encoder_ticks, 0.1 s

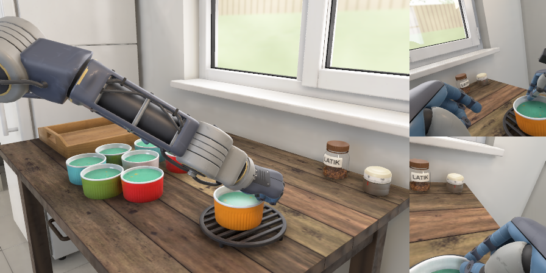R joints 109 59 26 69 42 24 -35, 269 -847 833, 61 -2 -79, 1 -100 3, 0, tips 12 33 104, 14 43 105, 5 38 53, -8 36 47. L joints -38 80 87 68 -101 27 68, 358 -618 932, -47 -51 -72, -48 83 -27, 33, tips 13 -7 104, 13 -71 105, 5 -36 62, -9 -34 55. Torso joints 420. Camera -392 -784 1159, 95 8 -29, 9 -100 0
3287,2724,2345,2828,2523,2317,1655,0,12,33,104,14,43,105,5,38,53,-8,36,47,1613,2958,3033,2821,899,2354,2826,33,13,-7,104,13,-71,105,5,-36,62,-9,-34,55,420

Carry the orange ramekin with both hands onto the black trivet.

3278,2730,2332,2810,2523,2314,1670,0,19,65,85,21,11,83,5,37,53,-8,37,47,1616,2958,3034,2822,903,2354,2821,34,13,-7,103,13,-71,105,5,-36,63,-9,-34,55,420
